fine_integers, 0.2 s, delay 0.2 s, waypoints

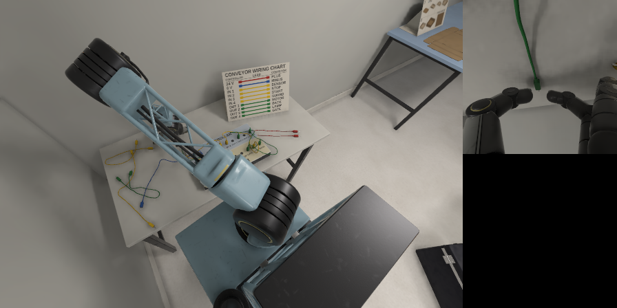R 790 -3 32, 47 -7 -88, 31 94 9, 24, tips 0 -25 158, 30 116 165, 0 22 160, -30 124 157. Base. Head -37 58. Camera -4 162 971, 43 -32 -85, -60 -80 0
79031,-253,3238,4529,26098,145,2369,0,-2467,15777,3034,11565,16465,0,2232,15985,-3034,12439,15719,0,0,0,-6459,10088

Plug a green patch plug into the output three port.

79829,-937,1638,4765,23805,-544,2400,0,-2507,15817,3034,12162,15929,0,2233,15976,-3034,12439,15720,-2,3,-7,-6455,10090
